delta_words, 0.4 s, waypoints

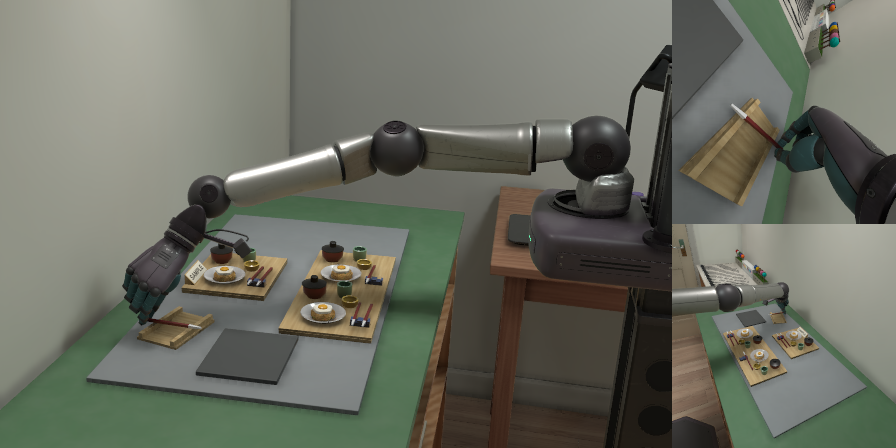R -315 651 1298, -38 91 14, -34 0 -94, 0, tips 15 39 124, 17 55 125, 7 44 71, -10 40 62, -21 39 56. Base. Camera 689, 1 34 94, 100 -3 0

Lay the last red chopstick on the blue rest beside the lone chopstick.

R right 56 up 48 away 35 tipnear 2 cw 11 tipright 2t501506498i501494498m500500496r500500496l500500497
